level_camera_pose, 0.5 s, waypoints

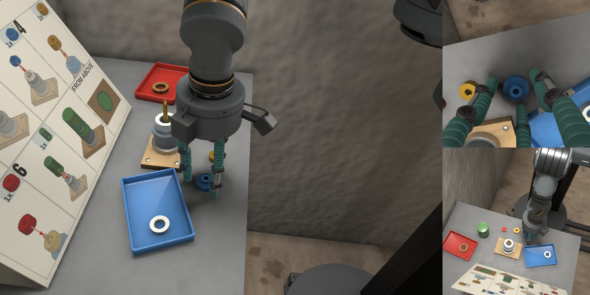R 3 464 393, 0 100 0, 41 0 -91, 53. Base. Camera 485, 5 70 71, 100 -7 0
R501616348500600500541500409053 B500500500

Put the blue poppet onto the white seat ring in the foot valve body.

R501617348500600500541500409026
